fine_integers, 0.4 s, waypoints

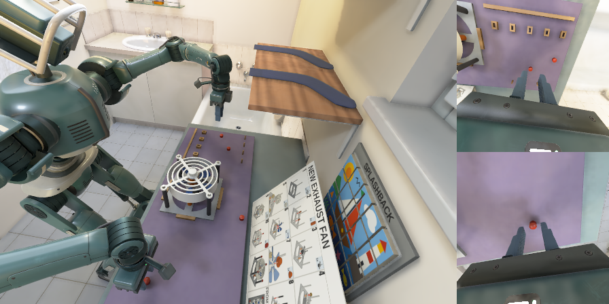R 426 -355 51, 0 0 -100, -2 -100 0, 33. L 505 228 188, 1 1 -100, 11 99 1, 23. Base. Camera 622 -532 675, -6 75 -66, 99 15 7
42579,-35495,5146,31394,-284,-7,3261,50528,22770,18771,1673,31315,168,2348,0,0,0

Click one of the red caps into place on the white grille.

42543,-35500,3084,31436,-424,12,0,50536,22758,18772,1674,31316,171,2348,-24,30,1
